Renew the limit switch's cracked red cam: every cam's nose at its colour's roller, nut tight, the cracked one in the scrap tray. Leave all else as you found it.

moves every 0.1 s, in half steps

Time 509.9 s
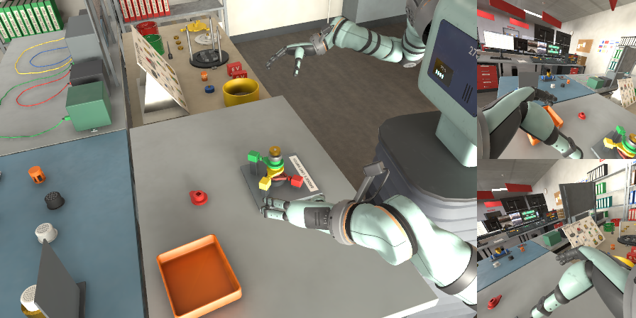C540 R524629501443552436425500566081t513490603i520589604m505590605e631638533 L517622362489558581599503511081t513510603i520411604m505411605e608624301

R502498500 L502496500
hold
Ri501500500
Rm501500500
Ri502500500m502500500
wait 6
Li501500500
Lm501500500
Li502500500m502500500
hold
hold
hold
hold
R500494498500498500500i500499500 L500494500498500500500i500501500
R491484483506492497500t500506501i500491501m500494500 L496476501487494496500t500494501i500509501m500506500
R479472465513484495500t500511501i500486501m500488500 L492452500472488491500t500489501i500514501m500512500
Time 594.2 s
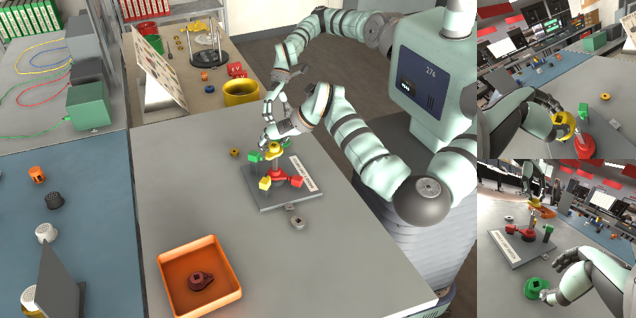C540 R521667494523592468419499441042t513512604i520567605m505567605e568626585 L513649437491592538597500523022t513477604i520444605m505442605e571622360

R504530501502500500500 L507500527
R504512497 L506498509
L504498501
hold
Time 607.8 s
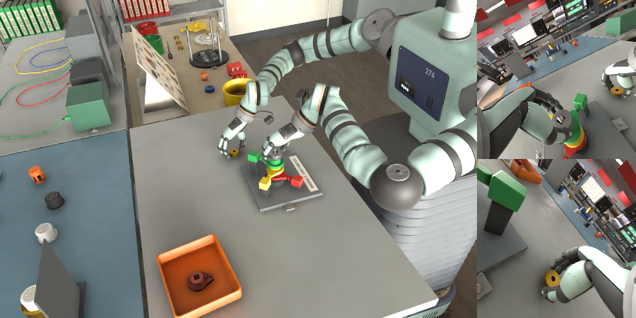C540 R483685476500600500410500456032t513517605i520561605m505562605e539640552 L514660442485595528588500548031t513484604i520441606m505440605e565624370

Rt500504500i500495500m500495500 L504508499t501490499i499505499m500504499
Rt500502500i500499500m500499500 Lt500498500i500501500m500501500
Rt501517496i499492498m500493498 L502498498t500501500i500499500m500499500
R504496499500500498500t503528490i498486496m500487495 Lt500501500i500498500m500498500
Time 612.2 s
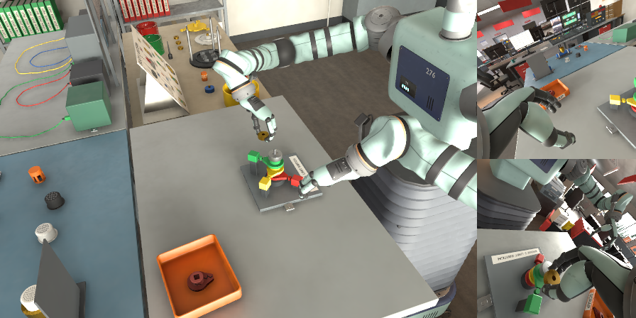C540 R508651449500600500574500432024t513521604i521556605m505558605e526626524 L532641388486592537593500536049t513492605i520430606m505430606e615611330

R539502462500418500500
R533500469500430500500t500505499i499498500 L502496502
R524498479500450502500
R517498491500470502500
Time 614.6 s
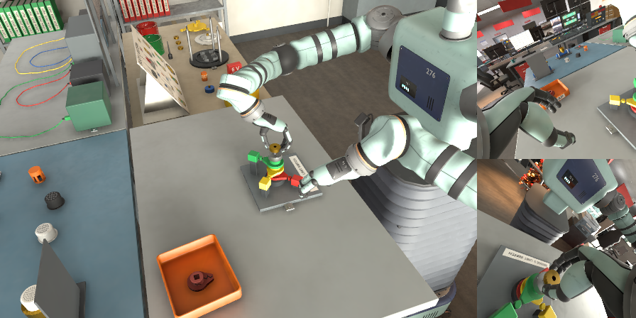C540 R514656443499600500597501478024t513521604i520556605m505558605e526623507 L532641389486592537593500536049t513492605i520430606m505430606e615611330

Rt500503499i500499499m500498499
Rt500504499
Rt501508499i500497500m500497499
Rt501513497i499495499m500494498
R501498504500504500500t502519495i499492498m500491497
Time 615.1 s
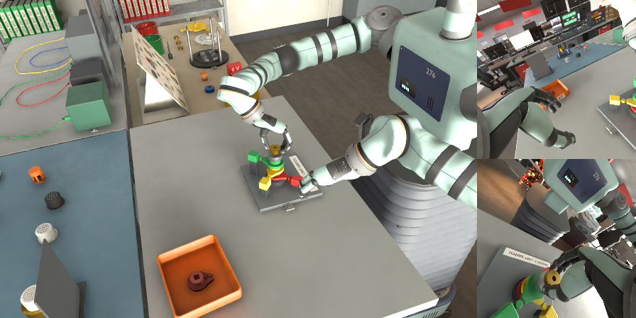C540 R514656443499600500597501477023t513521604i520556605m505558605e526624507 L532641389486592537593500536049t513492605i520430606m505430606e615611330

R502498502500522500500t501517495m500492497
R502498502500544500500t501514496i499494498m500493498
R503498504500572500500t501511498i499496499m500495499
R501498504500592500500t501509498i499497499m499496499e509544568
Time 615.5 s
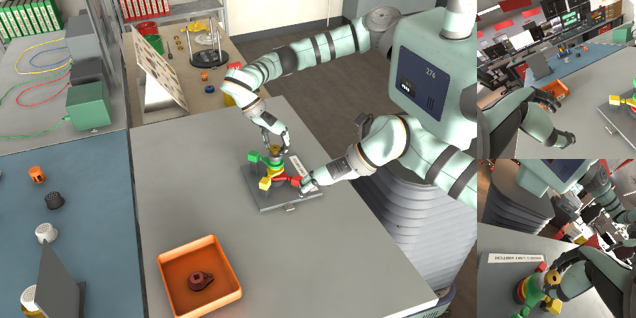C540 R514657443499600501579501439023t512522604i520556605m506558605e526628515 L532641389486592537593500536049t513492605i520430606m505430606e615611330

R501498504500600500500t501508499
R501498504500602500500t501506499i499497500m500496499
R500498502498604500500t501505499i499497500m500496499
R500498502498604500500t501504499m500497499e512510551
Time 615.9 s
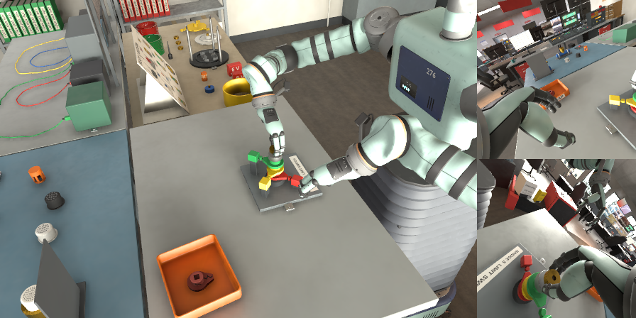C540 R514656443499600501513501401024t513522605i520557606m505559605e529634530 L533641389486592537593500536049t513492605i520430606m505430606e615611330

R501500504500602500500t501503499i500498499
R499500504500602500500t501502499m500497499e501490516
R501498504500602500500t500501500
R501498504500602500500t500505499i499495499m500495499
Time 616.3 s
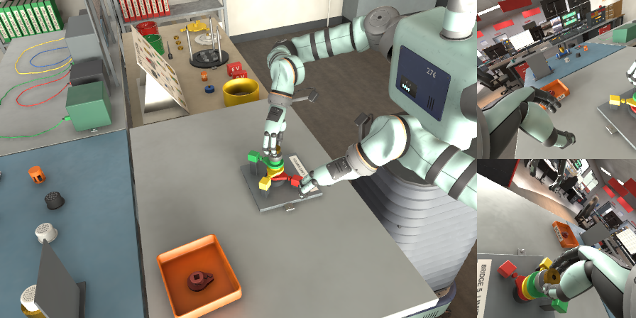C540 R514657443501600501440501420025t513521604i521558605m505559605e529632534 L532641389486592537593500536049t513492605i520430606m505430606e615611330

R501498504500604500500t501511498i498493499m500493498
R501498504502604502500t502517496i498490498m500490497
R502498502502602502500t501515496m500492497
R500498502500598502500t500510497i499493498m500495498
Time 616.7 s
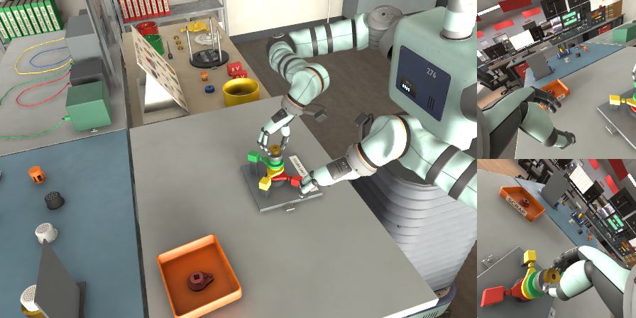C540 R514657442501600501401501486022t513523604i521557606m505558605e525621522 L532641389486592537593500536049t513492605i520430606m505430606e615611330

R501496504500582502500t500503499i500498499m500498499
R501496504500556500500t500499500i500501500m500501500
R501496504500508500500i500502500m500502500e499480494
R501496504498460500500t500499500i499503500m500503500e500528533 L501496506
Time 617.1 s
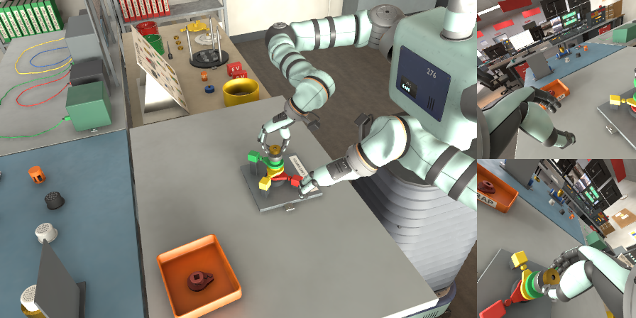C540 R514657442500600501401500514026t513520605i521558605m505559605e524610513 L532641388486592537593500536049t513492605i520430606m505430606e614611330

R503498504498420498500t500499500i500503500m500503500
R503498504500394498500t500497500i500504500m500504500e516598580
R501496504498386500500m500502500
R498496502496384501500
